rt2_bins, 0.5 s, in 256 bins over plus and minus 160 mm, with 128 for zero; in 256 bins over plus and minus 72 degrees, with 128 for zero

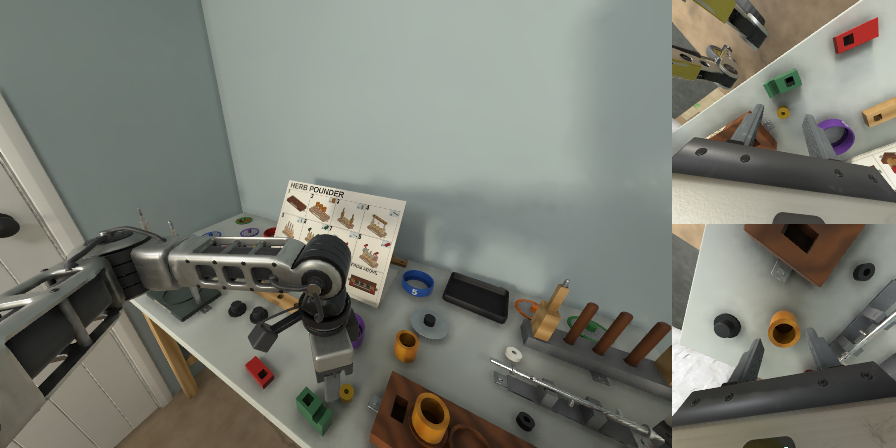R 314 -348 71, 0 -1 -100, 87 50 0, 60. L 339 95 103, 0 0 -100, 87 49 0, 55. Base. Camera 129 24 476, 87 23 -44, 26 -97 0

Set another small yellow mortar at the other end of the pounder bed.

0 128 128 118 129 128 127 117 128 129 128 128 128 128 127 128 128 128
